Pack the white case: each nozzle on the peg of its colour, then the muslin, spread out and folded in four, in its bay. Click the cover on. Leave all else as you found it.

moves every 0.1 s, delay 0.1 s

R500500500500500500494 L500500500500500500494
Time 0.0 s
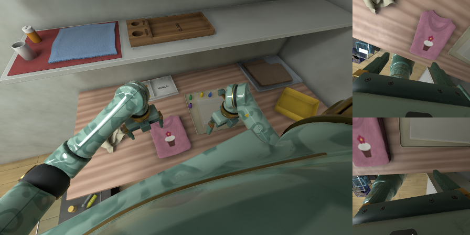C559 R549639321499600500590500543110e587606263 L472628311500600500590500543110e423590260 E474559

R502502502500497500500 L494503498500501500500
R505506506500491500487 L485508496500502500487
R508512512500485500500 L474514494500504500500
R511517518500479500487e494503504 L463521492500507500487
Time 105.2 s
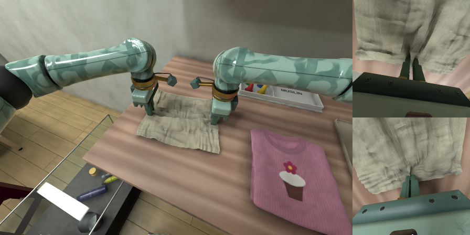C551 R533598326500600501521499598002e595535289 L477599338500600500479500402009e411544307 E508550

hold
hold
R501492498499502500500 L500491502500501500500
R501480497499503500500 L500480504500503500500
R500464496500505500500 L501464506500505500500
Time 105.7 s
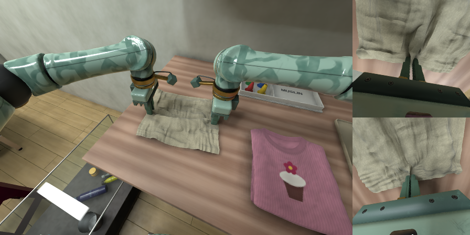C551 R533596325500600500523500597002e595534288 L477596339500600500478500403008e411543307 E508550

R499453494501508500500 L503453507500508500500
R497449488502513499500 L507449511501513499500
R495451481502518499500 L511451515502518499500
R492457474503523498500 L516457517504524498500
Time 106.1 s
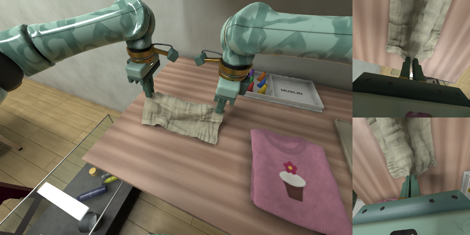C551 R533577322501600502537498593002e596521286 L479577343501600501463501407008e414533308 E508550

R491463470504528497500 L521463516505528497500
R491472467504530496500 L528473513506529496500
R492482466504530495500 L533482509506529495500
R492490466504529494500 L537491505506529494500
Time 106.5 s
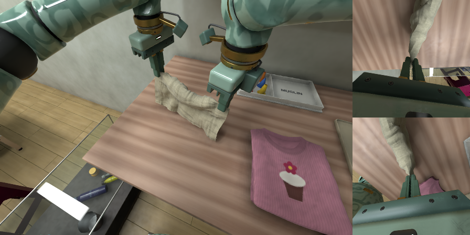C551 R529563309507599507571490570002e594502280 L489563349507600506429509430008e424528311 E508550

R493495468504527494500 L537496502505527493500
R495497475503522495500 L530498500504521494500
R496498483502515497500 L521499500503515496500
R498499491501507498500 L511500500502507498500
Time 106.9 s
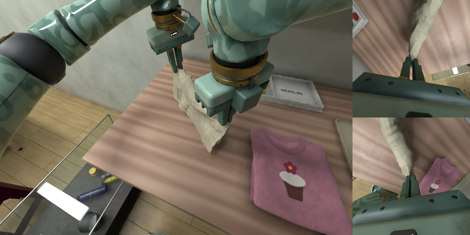C551 R527561298518598508590480540002e585488274 L503561350518598507410519460008e434532313 E508550

hold
hold
R500500499499500501500 L499499500500500500500
hold
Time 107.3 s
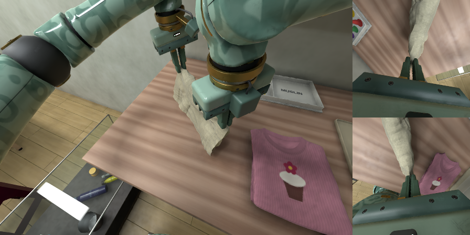C551 R527561296520598508591479536002e583486273 L505561351519598508409521464008e436534313 E508550

R500499500500500500500 L500499499
R499499500
hold
hold
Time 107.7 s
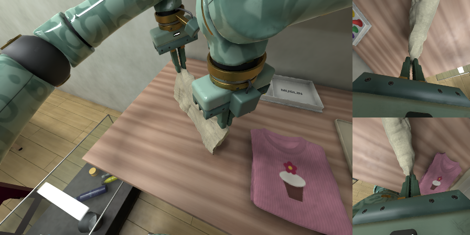C551 R527561296519598508591479536002e583486273 L505561351519598508409521464008e436534313 E508550

hold
hold
hold
hold
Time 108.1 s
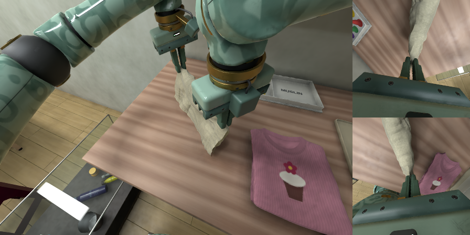C551 R527561296519598508591479536002e583486273 L505561351519598508409521464008e435534313 E508550

hold
hold
hold
hold
hold
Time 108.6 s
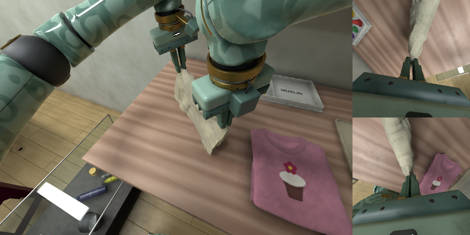C551 R527561296519598508591479536002e583486273 L505561351519598508409521464008e435534313 E508550

hold
hold
R501508502501500498500 L501508502501500498500
R501518504502500497500 L500518504501500497500
R494528502502500495500 L494528503502500495500
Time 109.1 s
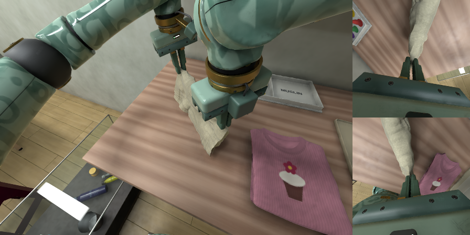C551 R527563297521597508590477536002e582486274 L505564351521597508409522464008e435535313 E508550

R486533498502500494500 L486532499503500494500
R478531494502500495500 L478531494502500494500
R475528491502500496500 L475528490501500495500
R474524490502500496500 L475525489501500496500e469529486
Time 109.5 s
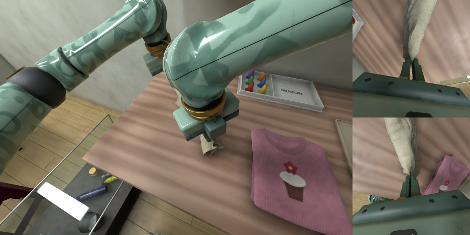C551 R520576296528595511588470535002e571490280 L499577350529595511412531465008e426548311 E508550

R475522489502500496500 L475523489501500497500
R476520490502500497500 L476521490501500497500
R478519491501500498500 L478519491501500497500
R479518491501500498500 L479517491501500497500
